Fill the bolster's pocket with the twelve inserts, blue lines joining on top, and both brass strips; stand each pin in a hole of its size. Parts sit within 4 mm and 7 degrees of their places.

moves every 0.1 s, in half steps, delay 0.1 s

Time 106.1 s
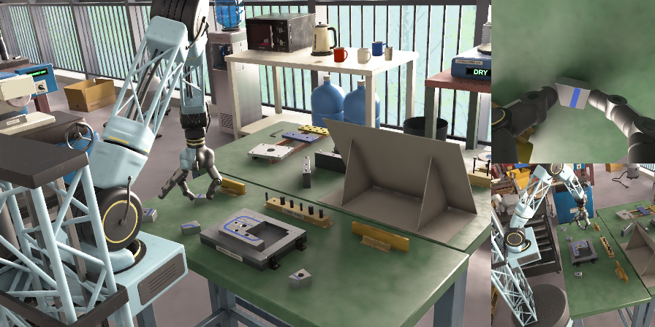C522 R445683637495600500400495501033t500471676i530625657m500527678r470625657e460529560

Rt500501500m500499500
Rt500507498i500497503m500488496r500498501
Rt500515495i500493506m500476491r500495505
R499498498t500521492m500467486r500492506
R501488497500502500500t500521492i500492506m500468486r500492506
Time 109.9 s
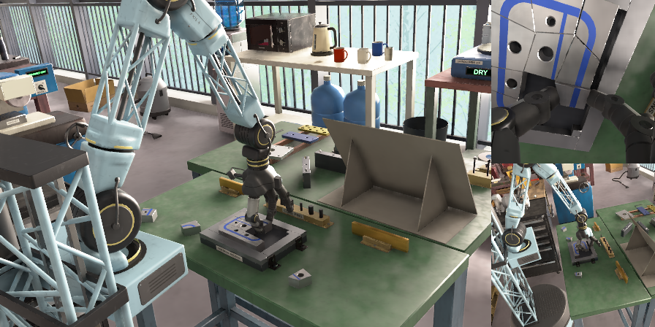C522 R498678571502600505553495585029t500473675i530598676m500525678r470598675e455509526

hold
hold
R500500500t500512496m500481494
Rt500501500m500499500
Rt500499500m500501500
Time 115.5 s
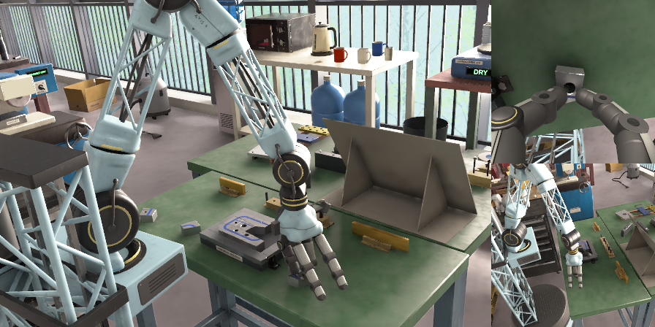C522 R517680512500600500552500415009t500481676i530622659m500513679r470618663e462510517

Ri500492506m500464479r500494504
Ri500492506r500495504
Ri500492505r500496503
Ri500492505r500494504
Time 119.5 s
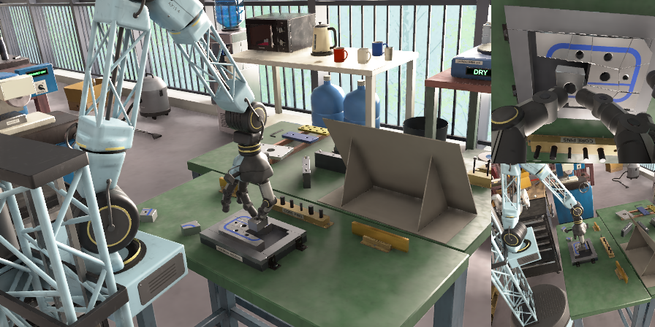C522 R493665564502600502427500568008t500481677i530594676m500513679r470595676e446503513

R497534499
R494538502500498500500
R491528504
R489514505
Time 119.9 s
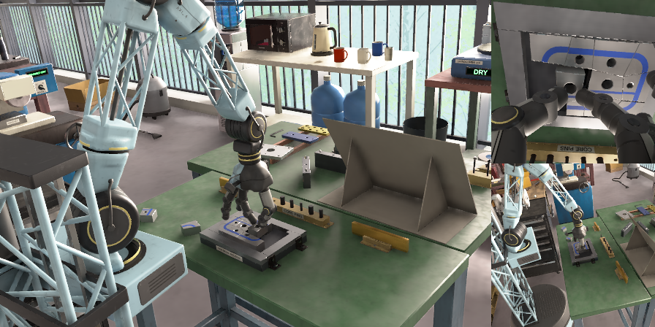C522 R492673564501600503426499567008t500481677i530594676m500513679r470595676e451506518

R489502505
R493500505
hold
R498498501
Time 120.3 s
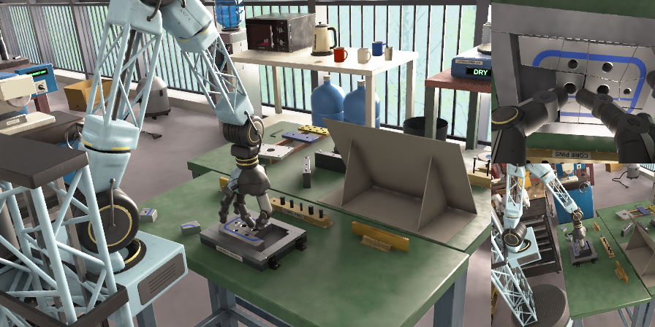C522 R491674565502600503426499567008t500481677i530594676m500513679r470595676e451506518

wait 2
R500500500i500501500m500465479
Rt500520491i500508496m500473485r500507496
Rt500509496i500520489m500490494r500517491
Rt500501499i500522487m500502499r500523487
Rt500500499i500521486m500504499r500520487
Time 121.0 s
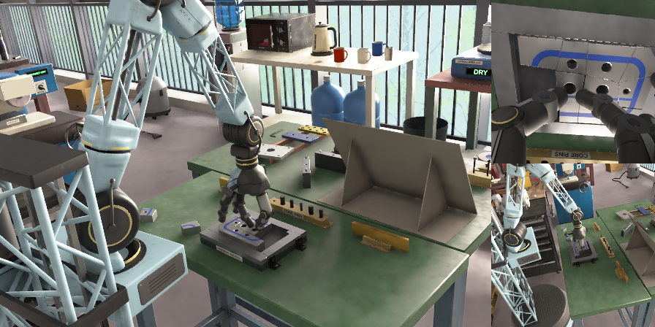C522 R491674565502600503426499567009t500481677i530606670m500513678r470606671e451506518

Ri500514489m500504500r500514489
Rr500509493
Rm500501500
R500496500
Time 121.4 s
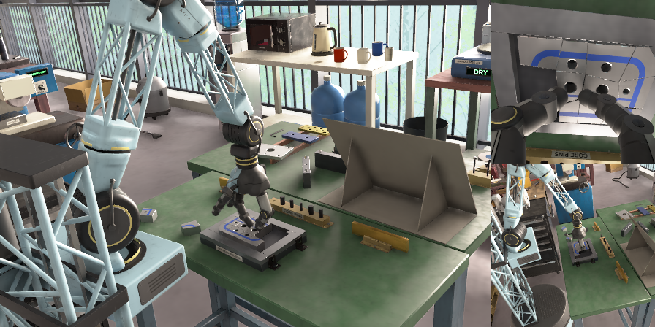C522 R491674565502600503426499567012t500481676i530623658m500517678r470623658e451506518

R498486501
R493474503t500498500m500502500
R479462511500496500500t500494500m500505500
R460458523500490500500t500491500m500509500
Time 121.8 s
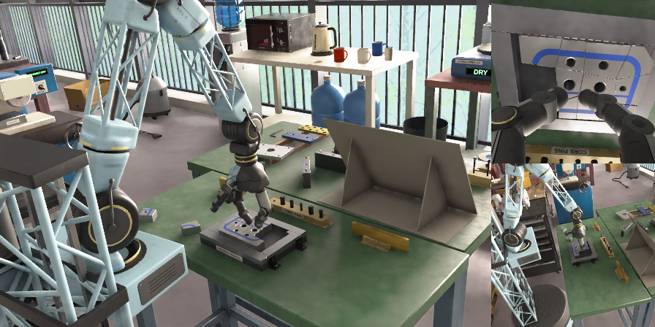C522 R489670566502600503425499567014t500481676i530624657m500518678r470624657e446504515

R436472538498486501500t500491500m500509500
R415488551498482501500
R401498559498478501500
R392500562501476502500
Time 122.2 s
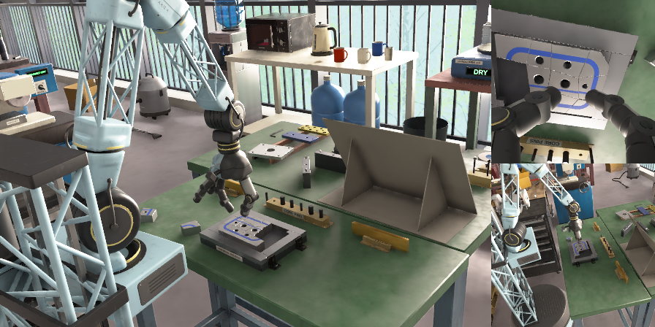C522 R477665573502600502419500559030t500472676i530624657m500526678r470624657e439502515

R388500564501474502500
R390500563499474503500
R388500564499476503500
R389500566501476502500
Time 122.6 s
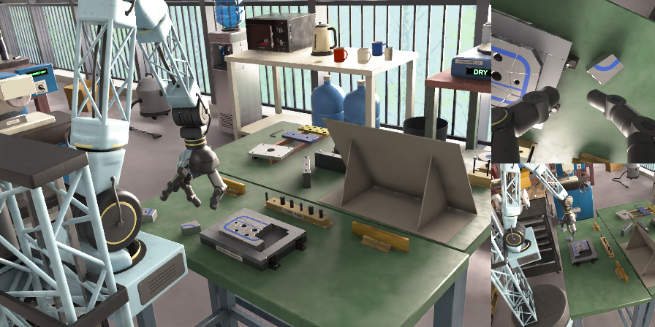C522 R449665588501600501409501540033t500471676i530624657m500527678r470624657e433502522

R389500566501476502500
R390502563499476503500
R391508565499476503500
R393516562501476502500
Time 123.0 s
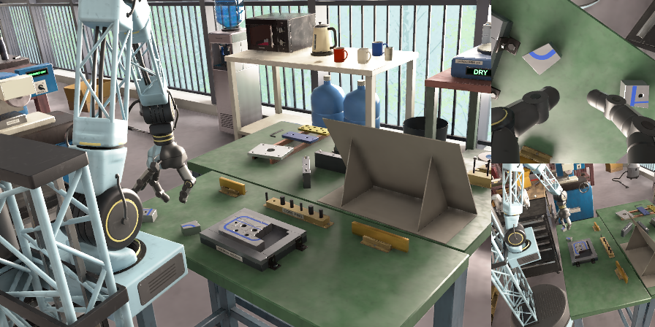C522 R425665601501600500403501523033t500471676i530624657m500527678r470624657e430505533

R406526554501478502500
R425534544501482502500
R450530531501488502500
R470518517501494502500
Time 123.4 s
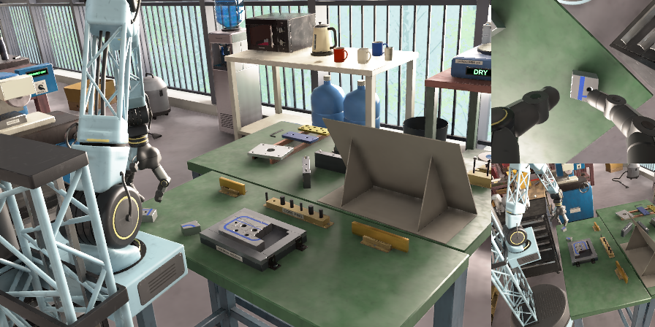C522 R405671612501600500400501508033t500471676i530624657m500527678r470624657e427511547

R486506508
hold
hold
R501500497
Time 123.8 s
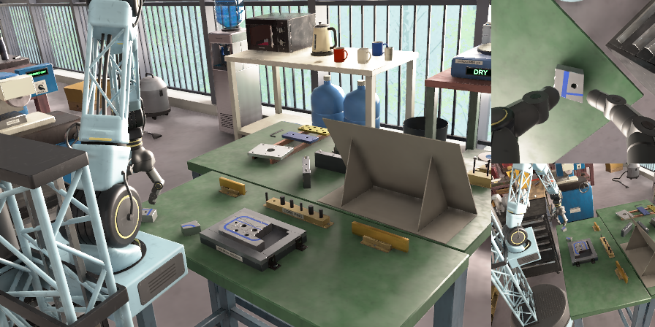C522 R402673614500600500400500506033t500471676i530624657m500527678r470624657e427511549

hold
hold
R504508498500502500500
R505518496502504499500
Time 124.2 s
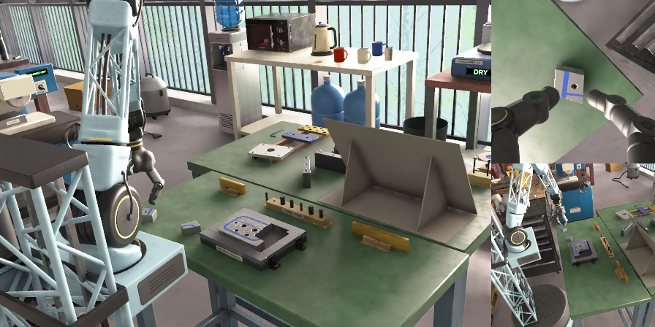C522 R403673613500600500400500507033t500471676i530624657m500527678r470624657e427512549

R504530498502504499500
R500534500t500502500m500499500
R500526500t500505500m500495500
R500514500
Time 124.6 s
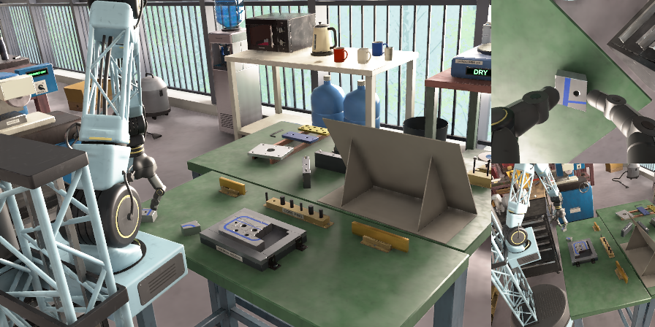C522 R403679613500600501400500509032t500472676i530624657m500527678r470624657e427514554

Rt500505500m500495500
R500502500t500505500m500495500
Rt500505500m500495500
Rt500505500m500495500
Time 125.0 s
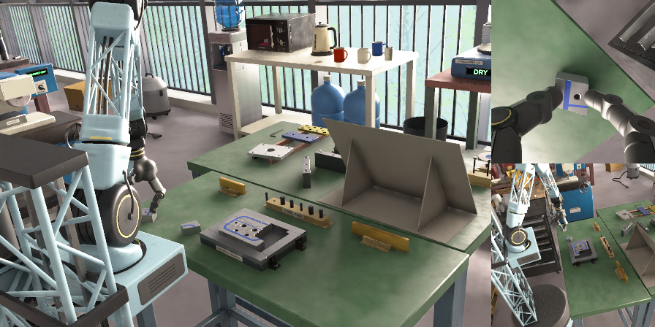C522 R403680613500600501400500509023t500477676i530624657m500523678r470624657e426514554

Rt500501500m500494500
Rt500500499
Rm500493499
Rt500501499m500493499
Rt500501500m500493499
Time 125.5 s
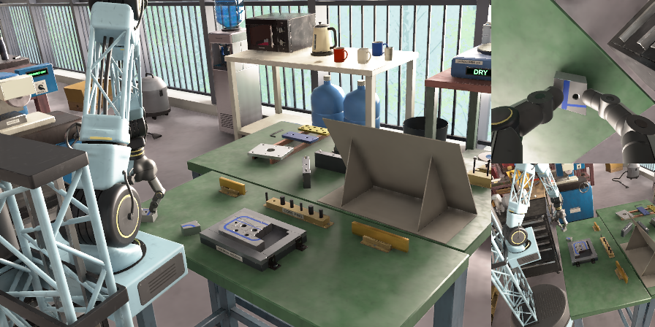C522 R403680613500600501400500509022t500475676i530624657m500520679r470624657e426514554

Rt500501500m500493499
Rm500493499
Rm500493499
Rt500510497i500498502m500486495r500497502
Rt500519493i500494505m500474488r500493506
Rt500527489i500493506m500464480r500493506
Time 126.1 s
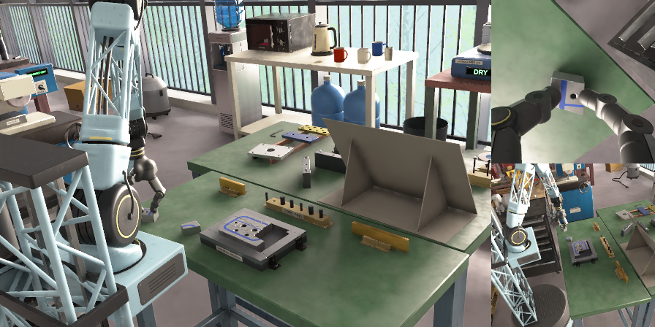C522 R403680613500600501400500509021t500473677i530624658m500517679r470623658e426514554

R501504497i500492506r500492506
R501494497i500492506r500492506
R505480496i500492506r500492506
R519452488500504500500i500492505r500492505
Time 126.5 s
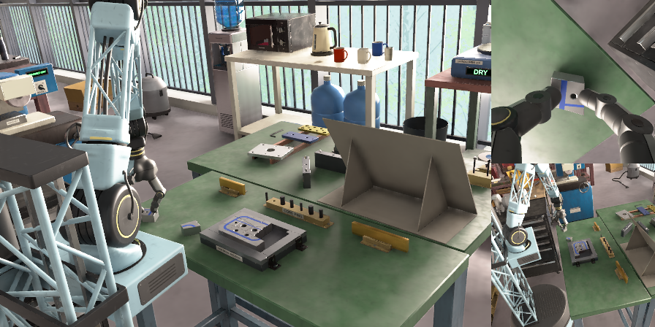C522 R403679613500600501400500509020t500473677i530614665m500517679r470614666e427513552

R536432476500508500500i500492505r500492505
R559426460500512500500i500492505r500492505
R579436450498514501500i500492505r500492505
R594458439498516501500i500492505r500492504
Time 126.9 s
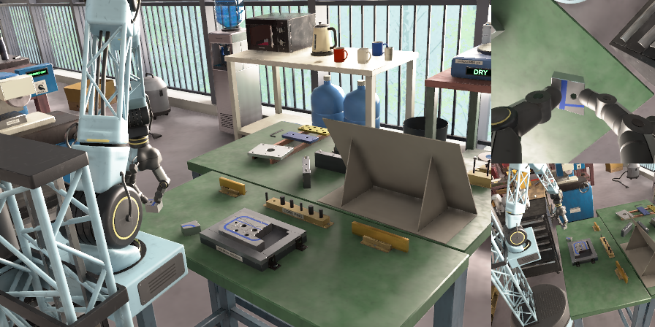C522 R413666607500600501401500515020t500474677i530605671m500517679r470605672e429505534

R604478433500520500500i500492504r500495502
R606490432499522498500
R607496434497520499500r500496502
R607498434497520499500i500497501
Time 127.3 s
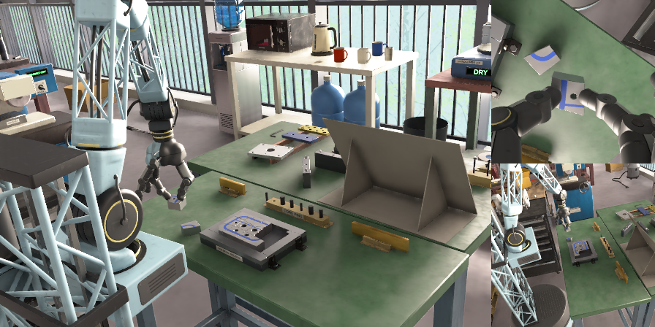C522 R436662593500600500405499530020t500474677i530597675m500517679r470598675e431501521

R608498431497520499500
R605496430499520498500
R605498430499520498500
R606498432497520499500
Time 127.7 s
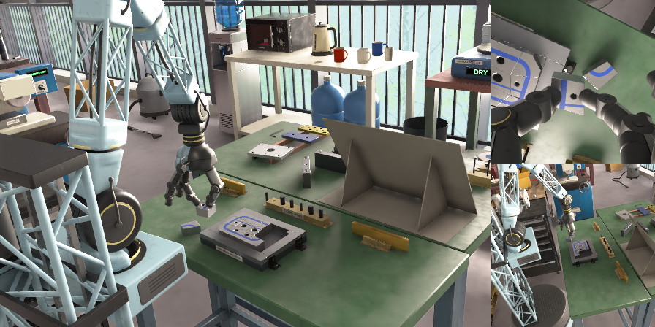C522 R456662581499600500409499542020t500474677i530594676m500517679r470595677e433501515

R607498434497520499500
R606500432499520498500
R602504434499520498500
R589508443497516499500
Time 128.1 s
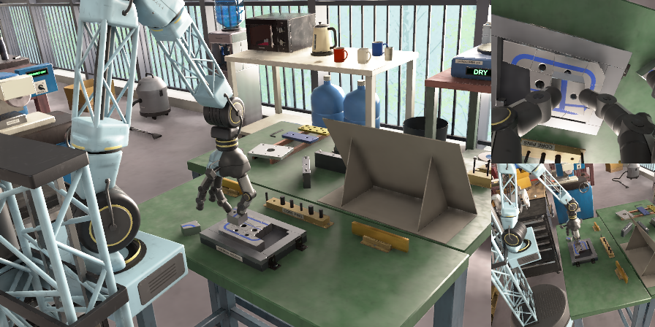C522 R482663564498600500418499557020t500474677i530594676m500517679r470594677e441501511

R572512455497514499500
R550510469499510498500
R529504481498506496500
R512500493
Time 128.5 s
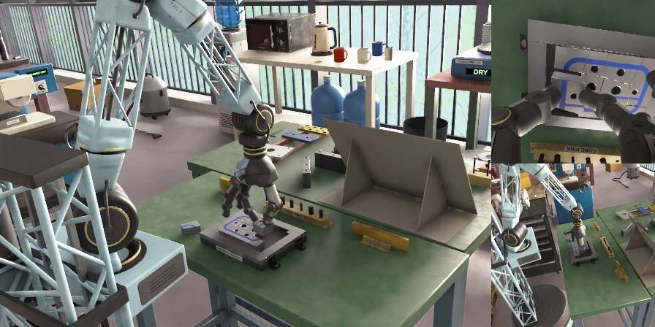C522 R497665556498600500424499564020t500473677i530594676m500517679r470594677e447503511

hold
hold
R500496500
R500498500
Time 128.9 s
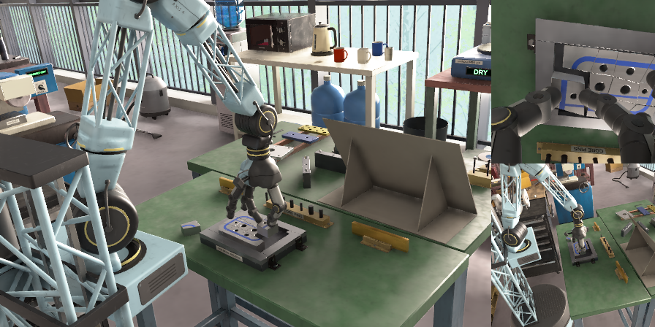C522 R498665555499600499424500565020t500474677i530594676m500517679r470594677e447503511

R495504504
R492512508
R493524505500500500500
R496532502
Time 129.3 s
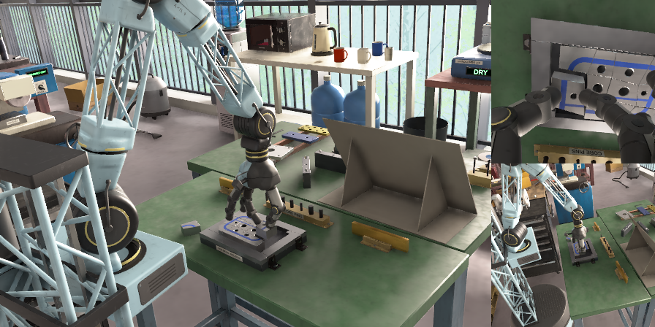C522 R496669556499600499424500565020t500474677i530594676m500517679r470594677e450504513

R496528500
R494516502
R494506500
R496500500
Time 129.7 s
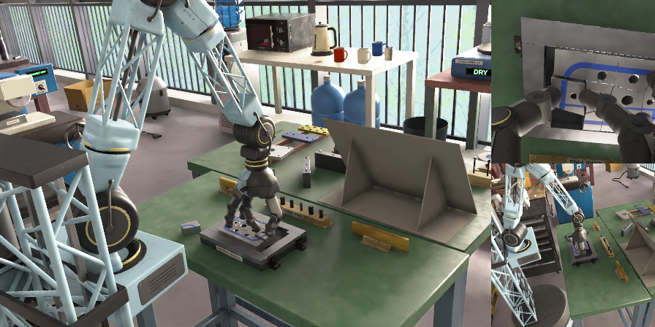C522 R495674556499600499424500565020t500474677i530594676m500517679r470594677e453506516

hold
hold
hold
R500500500501500502500i500501500r500500499
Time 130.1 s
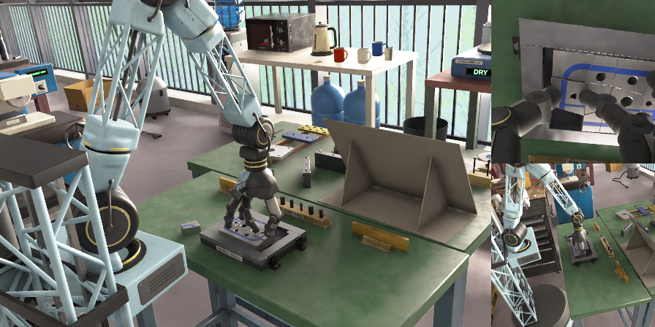C522 R495674556499600499424500565020t500474677i530594676m500517679r470594677e453506516

Rt500521492i500508496m500473486r500508496
R500498500500500500500t500510497i500517491m500491495r500520489
Rt500502499i500526484m500504499r500528483
Rt500501499i500521486m500506499r500522484
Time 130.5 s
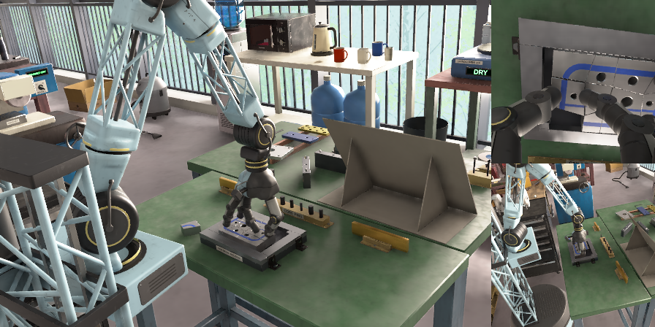C522 R495674556498600499424499565018t500474676i530610668m500516677r470611668e454506516

Ri500515489r500512490
Ri500507494r500506495
hold
hold
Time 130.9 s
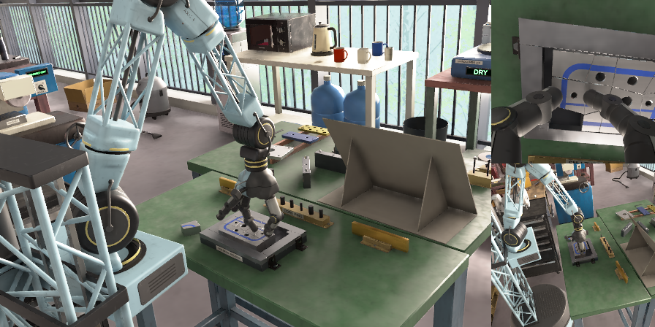C522 R495674556498600499424499565025t500475676i530625657m500523678r470625657e454506515

hold
R500496500
R496482502500498500500
R491468504500494500500t500498500m500502500
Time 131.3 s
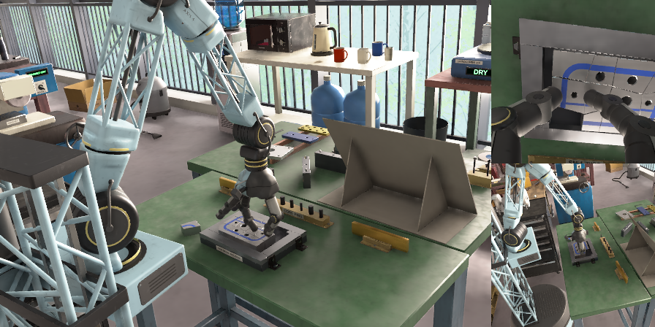C522 R495672557498600499423499564025t500475676i530625657m500523678r470625657e452505515

R474462515500484500500t500495500m500505500
R453462528500472500500t500495500
R427476543500456500500
R406490554502444499500
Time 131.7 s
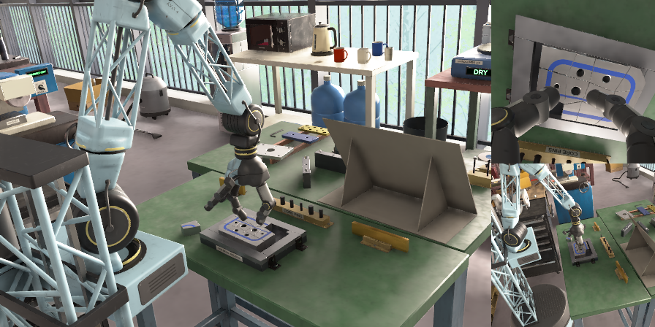C522 R487665561499600499414500551033t500471676i530625657m500527678r470625657e445502512

R394498563502438499500
R387500567503434501500
R386504569503432501500
R389514566503434501500
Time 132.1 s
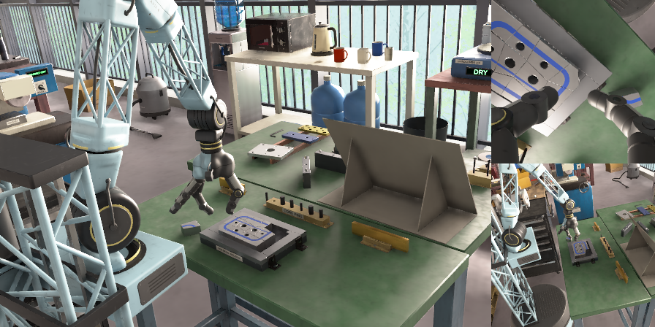C522 R460665576501600499400501499035t500470676i530625657m500528678r470625657e436501515

R401526559502440504500
R419534549502450504500
R443530535502466504500
R463520520503480501500
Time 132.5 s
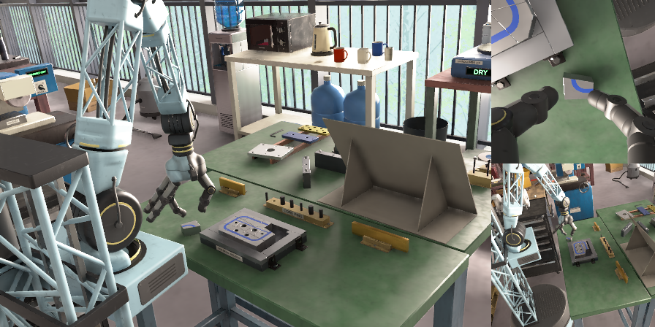C522 R443670585500600500407500464035t500470676i530625657m500528678r470625657e438503523

R484510509503492501500
hold
hold
hold
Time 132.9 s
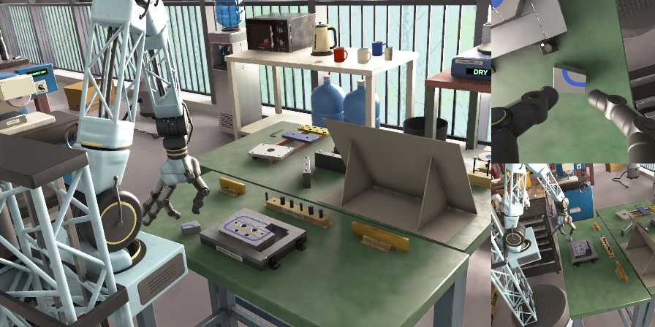C522 R440672587499600501409500459035t500470676i530625657m500528678r470625657e439505527

R502508499500500500500
R502520499
R502530499
R500534500t500502500m500499500
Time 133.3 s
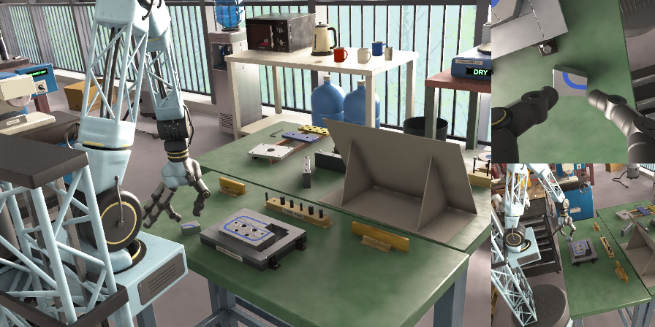C522 R440676587499600500409500459035t500470676i530625657m500528678r470625657e441506530

R500526500t500505500m500495500
R500516500
Rt500505500m500495500
Rt500505500m500495500
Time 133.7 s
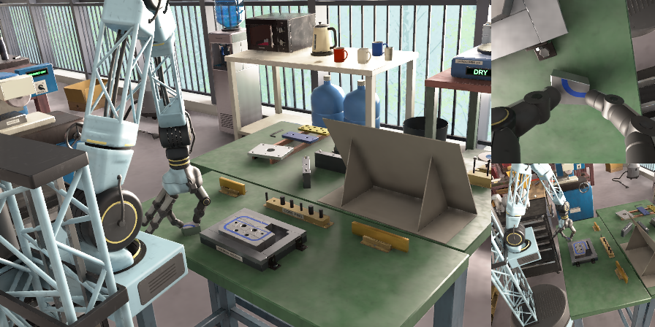C522 R441680587500600501409500459027t500474676i530625657m500524678r470625657e443508534

Rt500505500m500495500
Rt500501500m500499500
Rt500508497i500498502m500487495r500498501
Rt500517493i500494505m500474489r500495505
Rt500524489i500491508m500464482r500492507
Rt500524490i500491507r500492506
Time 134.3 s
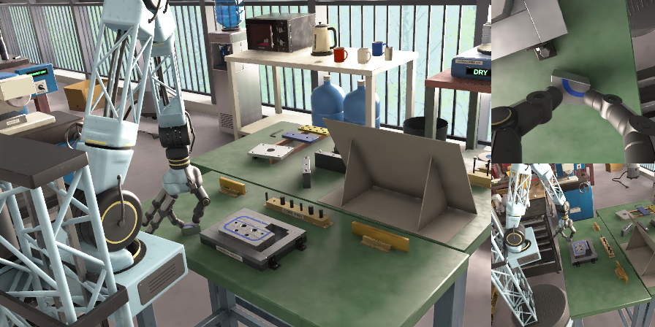C522 R440680587500600501409500459025t500475676i530621660m500523678r470622660e443508534

R500500500i500492506r500492506
R502490499i500492506r500492506
R506476498499504498500i500492505r500492505
R520452492499512498500i500492505r500492505
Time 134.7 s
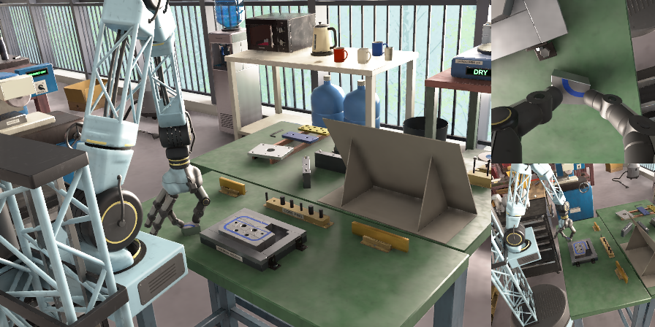C522 R441679587500600500409500459025t500475676i530612667m500523678r470612667e442507532

R541430483500522500500i500494504r500492505
R568428472501534502500i500493504r500492505
R589440463500546500500
R604462459500554500500i500497501
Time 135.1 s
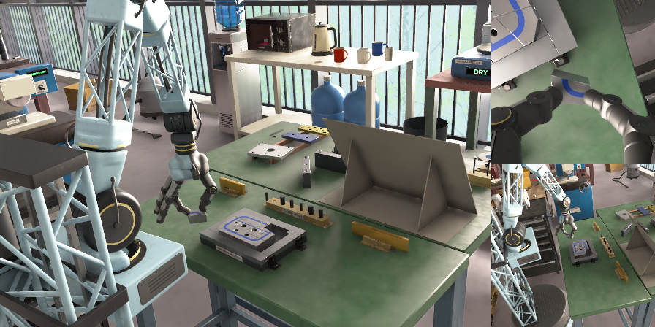C522 R449667584500600501403500474025t500475676i530605672m500523678r470604672e438502519

R613480455500558500500i500497501
R619494453500562500500i500497501
R619498453499562498500i500495502
R616502452499560498500
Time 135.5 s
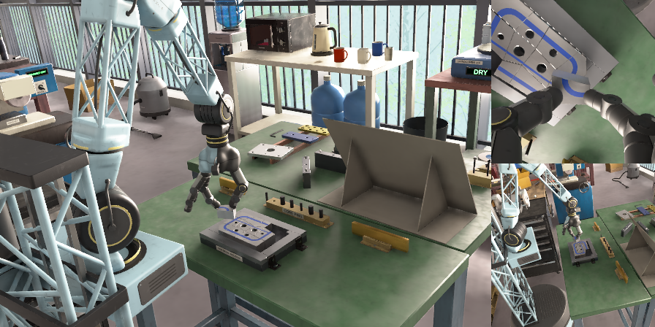C522 R477662573499600501403499524025t500475676i530599674m500523678r470600675e441502512

R613506453499558498500i500496502
R598510459499552498500
R580512469499542498500
R555510477498530496500
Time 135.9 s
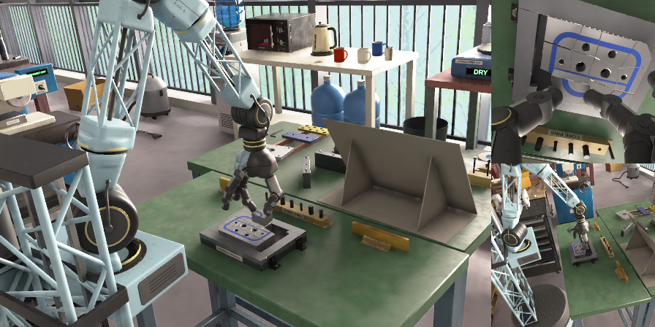C522 R500664564499600501421498561025t500475676i530595676m500523678r470600675e451504513

R533506486499518498500
R513500495
R502498499499502498500
hold
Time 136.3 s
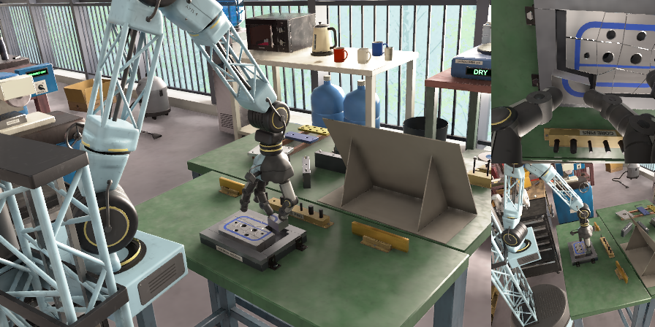C522 R506665562500600501428499570025t500475676i530594677m500523678r470600675e453505513

R499498503
hold
R500498500
R497500503
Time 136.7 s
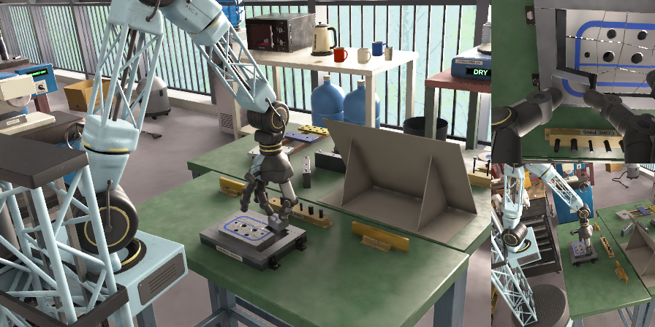C522 R506665562500600501429500570025t500475676i530594677m500523678r470600675e453505514

R494502511499498498500
R493512514
R493524509
R493526505
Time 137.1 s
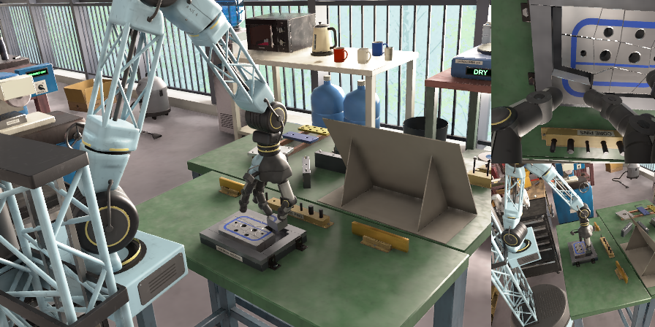C522 R505668564501600501428500569025t500475676i530594677m500523678r470600675e455507516

R493516503
R492508501
R497508499
R499510498
